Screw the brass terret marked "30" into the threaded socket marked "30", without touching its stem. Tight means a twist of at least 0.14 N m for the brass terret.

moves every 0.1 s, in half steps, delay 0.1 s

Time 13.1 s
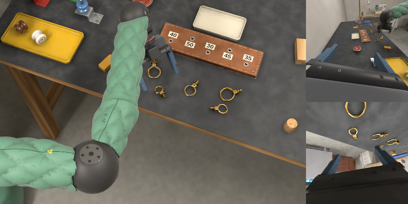C563 R505808421535577446584500554081e465739328 L429769535589524462456529415110e315847499

R496520505500498500460e502480527
R497526503500498500470e503484529
R497528503e501496524
R497530503
R496532500
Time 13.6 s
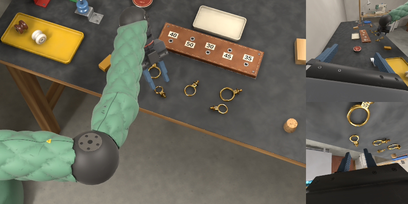C563 R505816422535577446584500555040e465736332 L429769535589524462456529415110e315847499

R497532501
R497530501501498498500
R497522501
R496512499
R498504499
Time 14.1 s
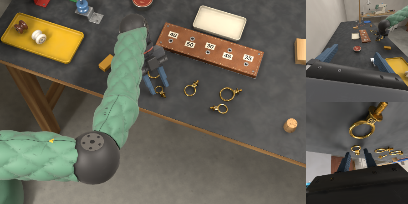C563 R505824422536576447583499556040e465739333 L429769535589524462456529415110e315847499

hold
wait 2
R496498500
R496500499
R498504499499502502500
R498504499
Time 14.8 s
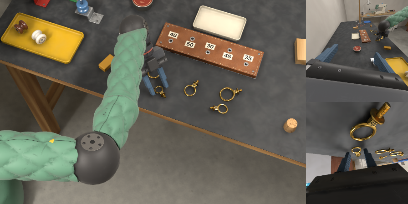C563 R505824422536576447583499556040e465740333 L429769535589524462456529415110e315847499

R497504501
R498502499
R498496499
hold
hold
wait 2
